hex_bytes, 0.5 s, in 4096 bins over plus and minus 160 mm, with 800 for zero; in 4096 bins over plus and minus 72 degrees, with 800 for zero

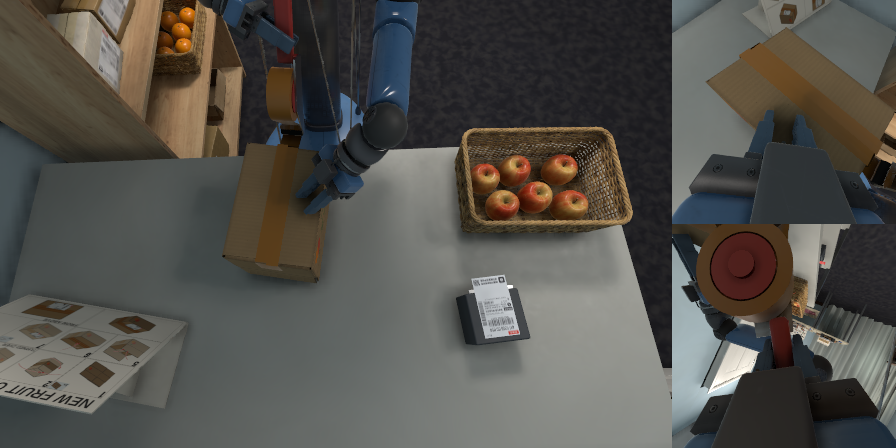R -112 567 566, 83 40 -39, 11 57 81, 26. L -77 668 259, -65 69 -33, -45 1 89, 30. Base. Camera 879, -3 95 30, 100 3 0

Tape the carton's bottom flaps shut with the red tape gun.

8028327A07898068D5FEB800800800800800800AF9800800800
